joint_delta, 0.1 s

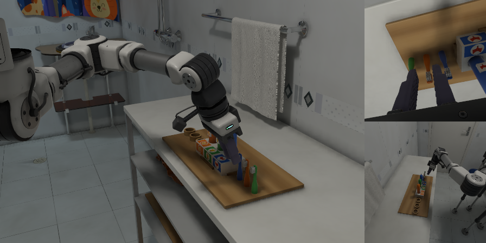R joints -36 95 87 127 103 81 111, 653 -208 104, 32 -13 -94, 39 92 0, 22. Torso joints 641. Camera 16 -715 507, 64 68 -36, 71 -70 -4

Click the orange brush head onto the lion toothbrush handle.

R515482534471532481510500 T499
